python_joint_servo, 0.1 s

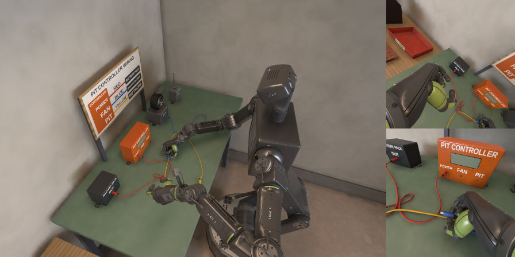R joints 25 21 -36 96 22 -58 57, 537 -57 817, 7 50 -86, 99 -14 1, 4, tips 18 31 106, 19 57 108, 6 44 74, -10 40 66, -21 39 60. L joints 45 89 -45 129 57 -40 124, 477 281 1080, 46 -75 -48, -74 -62 26, 12, tips 17 -28 106, 17 -66 108, 6 -44 74, -10 -40 66, -22 -39 59. Torso joints 433. Base. Camera 236 816 1963, 12 -70 -70, -98 -18 1
right.servo_j([0.429, 0.364, -0.632, 1.679, 0.380, -1.005, 0.995])
right.gripper.move(0.004)
right.move_thumb(0.018, 0.031, 0.106)
right.move_index(0.019, 0.057, 0.108)
right.move_middle(0.006, 0.044, 0.074)
right.move_ring(-0.010, 0.040, 0.066)
right.move_little(-0.021, 0.039, 0.060)
left.servo_j([0.791, 1.556, -0.794, 2.253, 0.995, -0.696, 2.157])
left.gripper.move(0.012)
left.move_thumb(0.017, -0.028, 0.106)
left.move_index(0.017, -0.066, 0.108)
left.move_middle(0.006, -0.044, 0.074)
left.move_ring(-0.010, -0.040, 0.066)
left.move_little(-0.022, -0.039, 0.059)
torso.move(0.433)
base.move(0.000, 0.000, 0.000)

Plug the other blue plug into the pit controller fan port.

right.servo_j([0.427, 0.364, -0.633, 1.676, 0.379, -1.003, 0.995])
right.gripper.move(0.000)
right.move_thumb(0.018, 0.036, 0.105)
right.move_index(0.020, 0.053, 0.106)
right.move_middle(0.006, 0.043, 0.071)
right.move_ring(-0.010, 0.040, 0.063)
right.move_little(-0.021, 0.039, 0.056)
left.servo_j([0.791, 1.555, -0.794, 2.252, 0.995, -0.697, 2.156])
left.move_thumb(0.017, -0.027, 0.107)
left.move_middle(0.006, -0.043, 0.074)
left.move_little(-0.021, -0.039, 0.059)
